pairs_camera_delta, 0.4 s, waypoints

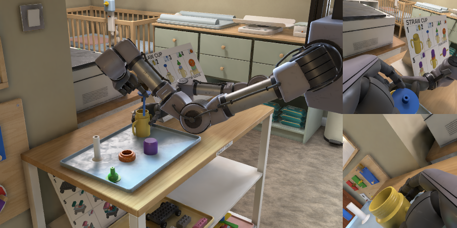R -112 28 1444, -36 59 -72, -93 -15 34, 53, tips 15 13 124, 24 81 125, 5 81 125, -14 81 122, -34 77 110. L -106 -79 1337, 63 61 49, 43 25 -87, 29, tips 15 -15 124, 23 -74 126, 5 -45 64, -12 -42 57, -28 -39 52. Base. Camera 631, 1 -93 -38

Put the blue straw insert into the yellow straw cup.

R: position x=+0 y=+0 z=+0 rotation rx=+0.0 ry=+0.0 rz=+0.0 grip=-14 thumb thumb_x=+0 thumb_y=+8 thumb_z=-1 index index_x=+0 index_y=-2 index_z=+0 middle middle_x=+0 middle_y=-4 middle_z=-1 ring ring_x=+0 ring_y=-2 ring_z=+0 little little_x=+0 little_y=+0 little_z=+0 | L: position x=-12 y=-26 z=+48 rotation rx=+1.3 ry=-2.3 rz=-3.0 grip=-15 thumb thumb_x=+1 thumb_y=-8 thumb_z=-1 index index_x=+0 index_y=+8 index_z=-1 middle middle_x=+0 middle_y=+0 middle_z=+0 ring ring_x=+0 ring_y=+1 ring_z=+1 little little_x=+0 little_y=+1 little_z=+1 | base forward=+0 left=+0 turn_left=+0.0
